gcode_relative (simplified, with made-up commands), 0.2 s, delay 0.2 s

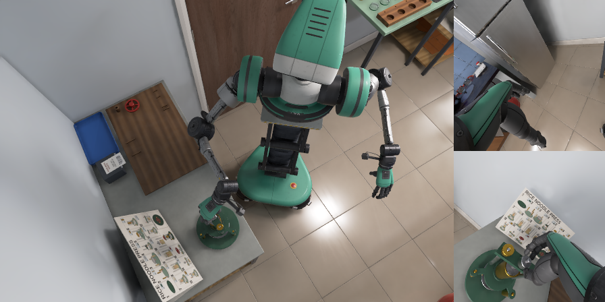R 542 -276 285, -1 -1 -100, 75 -66 0, 22, tips 8 27 124, 24 66 125, 5 63 125, -10 42 56, -22 42 51. L 226 441 121, -1 -1 -100, -98 -18 2, 96, tips 15 12 123, 21 -101 126, 4 -106 126, -13 -107 122, -28 -104 102. Base. Camera 766 -99 1609, -37 -12 -92, -19 98 -5

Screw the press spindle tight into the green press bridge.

T1 G91 G1 X-0.3 Y-0.5 Z-0.9 A0.2 B0.3 C23.5 S34.6
T1 M100 (thumb) 4.7 -1.7 0.1
T1 M100 (middle) 1.0 2.3 0.0
T1 M100 (ring) 0.0 -1.1 5.1
T1 M100 (little) 1.0 -1.2 4.1
